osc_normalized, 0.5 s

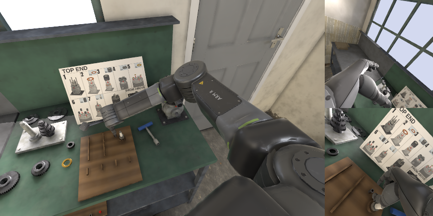R 565 -95 868, 0 0 -100, 99 -10 0, 15, tips 15 26 124, 15 68 126, 6 44 75, -10 40 66, -22 39 60. L 282 353 1431, 71 -55 -43, -63 -78 -3, 96, tips 15 12 123, 21 -106 124, 4 -106 125, -13 -107 122, -28 -104 102. Base. Head -34 45. Camera 59 -43 1471, 58 -39 -71, -55 -83 0

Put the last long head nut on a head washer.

[-0.010, -0.002, -0.008, 0.000, 0.000, 0.000, 0.69, 0.000, 0.000, 0.000, 0.000, 0.000, 0.000, 0.000, 0.000, 0.000, 0.000, 0.000, 0.000, 0.000, 0.000, 0.000, -0.002, -0.002, 0.001, 0.000, 0.000, 0.000, -1.00, 0.000, 0.000, 0.000, 0.000, 0.000, 0.000, 0.000, 0.000, 0.000, 0.000, 0.000, 0.000, 0.000, 0.000, 0.000, 0.000, 0.000, 0.000, 0.000, 0.000]
